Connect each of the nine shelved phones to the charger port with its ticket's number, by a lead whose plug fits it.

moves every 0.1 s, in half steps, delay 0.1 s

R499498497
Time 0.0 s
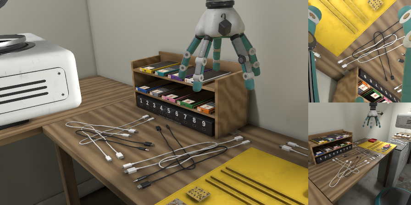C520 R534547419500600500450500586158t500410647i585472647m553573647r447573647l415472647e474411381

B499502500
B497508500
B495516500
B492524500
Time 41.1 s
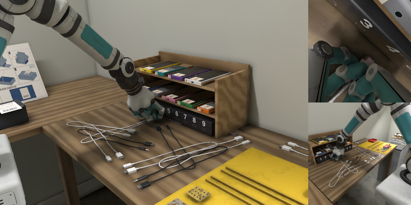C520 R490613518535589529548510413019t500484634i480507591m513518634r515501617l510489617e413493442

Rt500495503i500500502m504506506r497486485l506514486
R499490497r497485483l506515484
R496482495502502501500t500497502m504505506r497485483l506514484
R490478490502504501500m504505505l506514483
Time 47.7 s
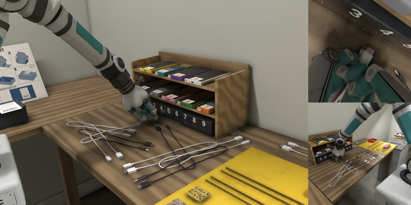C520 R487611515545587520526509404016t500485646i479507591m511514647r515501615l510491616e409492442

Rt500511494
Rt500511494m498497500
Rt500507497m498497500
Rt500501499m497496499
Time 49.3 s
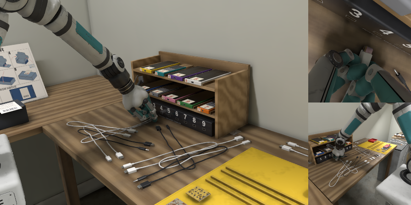C520 R487611515545587520526509404014t500489643i479507591m512515650r515501615l510491617e409492442

R501488498m497496498
R501484498t500503498
R499484497t500501499
Rt500500499m497495499
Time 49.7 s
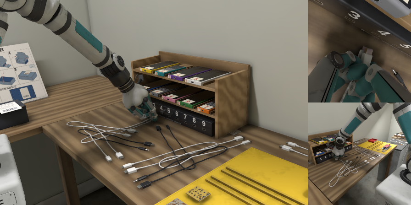C520 R487609515545587520526509404013t500491643i479507591m511516651r515501615l510491617e408491441

Rt500499500
hold
hold
hold
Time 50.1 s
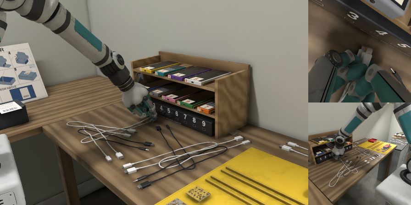C520 R487609515544587520526509404014t500489643i479507591m510515652r515501615l510491617e408491441

Rt500507497m496493497
Rt500509495
Rt500511494
Rt500510494
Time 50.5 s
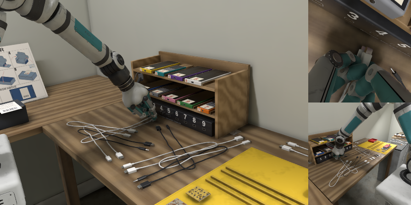C520 R487609515545587520526509404012t500491643i479507591m510516652r515501615l510491617e408491441

hold
Rt500503498
Rt500498501
hold
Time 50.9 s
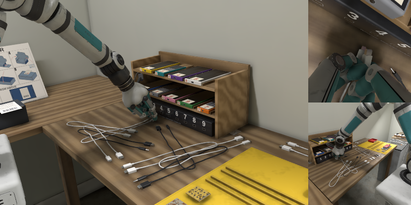C520 R487609515545587520526509404011t500495641i479507591m511518653r515501615l510491617e408491441

hold
hold
hold
R499496497
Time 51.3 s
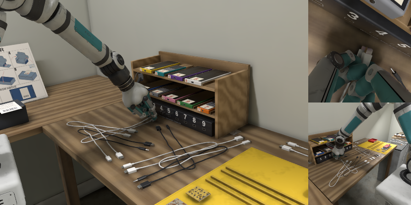C520 R487609515545587520526509404013t500490643i479507591m510515652r515501615l510491617e408491441

Rt500501499e497506498
Rt500499500e496510495
Rt500499500e492514493
R500496500e491518491
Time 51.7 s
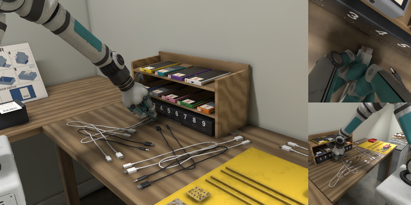C520 R487608515545587520526509404013t500488644i479507591m509514651r515501615l510491617e407493439

Re490522490
R499496497t500504498e489524487
Re487528486
Re487532486
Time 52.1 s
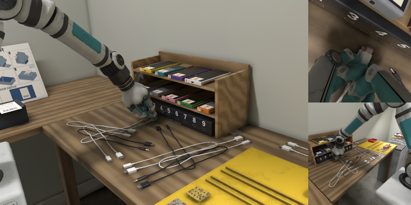C520 R487608515545587520526509404013t500487644i479507591m509514651r515501615l510491617e405498437

Re487532486
Re489532487
Re489532487
Re489534487
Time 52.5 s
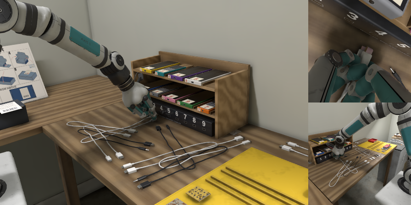C520 R487608515545587520526509404013t500488644i479507591m509514651r515501615l510491617e402505433

Re491534488
Re491532491
Re493526492
Re494522494
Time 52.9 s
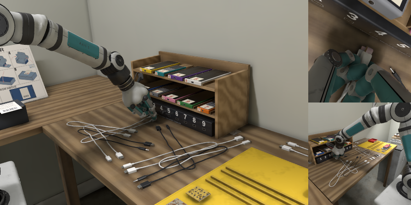C520 R487608515544587520526509404013t500488644i479507591m509514651r515501615l510491617e400512431

Re496518495
R499500497
Re500508500
hold
